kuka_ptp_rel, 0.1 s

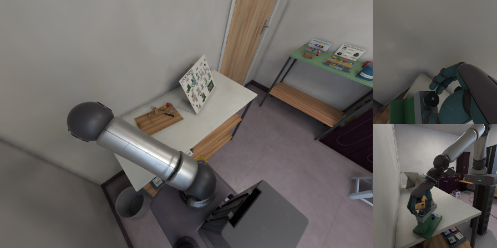R joints -31 57 -21 74 21 17 2, 707 202 122, 0 0 -100, 100 8 0, 38, tips 15 20 124, 23 73 125, 6 73 125, -10 40 66, -21 39 59. Torso joints 728. Base. Camera 0 107 805, 46 -39 -80, -65 -76 0

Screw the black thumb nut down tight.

GRIP(28.7)
